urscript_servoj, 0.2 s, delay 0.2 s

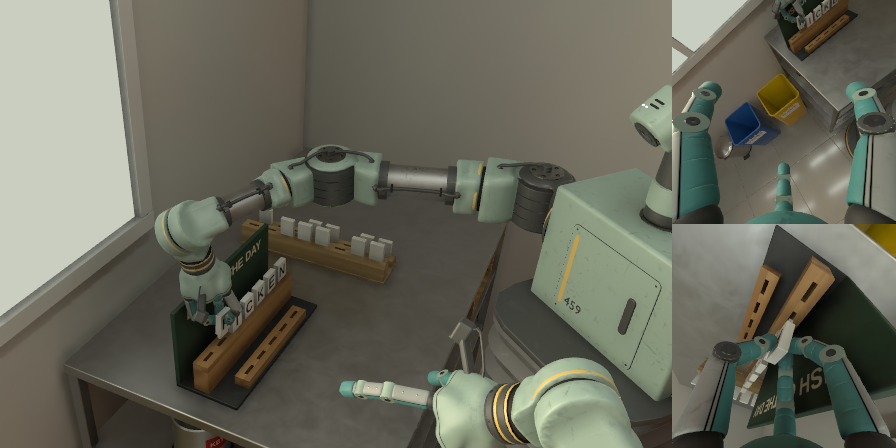R joints 87 42 -95 54 131 -123 106, 552 -441 139, -26 -12 -96, 61 -79 -7, 8, tips 0 -18 147, 8 6 146, -6 6 146. L joints 73 41 -44 119 -118 91 -107, 491 70 363, 30 -70 -64, -90 -44 5, 142, tips 0 82 147, 71 -41 147, -71 -41 147. Torso joints 450. Base. Camera 840 519 991, -40 -74 -54, -89 44 6
servoj([1.5253, 0.7355, -1.6565, 0.9411, 2.2927, -2.1492, 1.8570]) # right
rq_move(240) # right
set_thumb([0.000, -0.018, 0.147]) # right
set_index([0.008, 0.006, 0.146]) # right
set_middle([-0.006, 0.006, 0.146]) # right
servoj([1.2752, 0.7207, -0.7701, 2.0732, -2.0565, 1.5927, -1.8734]) # left
rq_move(0) # left
set_thumb([0.000, 0.082, 0.147]) # left
set_index([0.071, -0.041, 0.147]) # left
set_middle([-0.071, -0.041, 0.147]) # left
set_torso([0.450])
set_base([0.000, 0.000, 0.0000])

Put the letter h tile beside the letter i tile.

servoj([1.5008, 0.7545, -1.6253, 0.9496, 2.2603, -2.0928, 1.8127]) # right
rq_move(255) # right
set_thumb([0.000, -0.010, 0.144]) # right
set_index([0.005, 0.003, 0.144]) # right
set_middle([-0.002, 0.001, 0.143]) # right
set_base([0.000, 0.000, -0.0001])
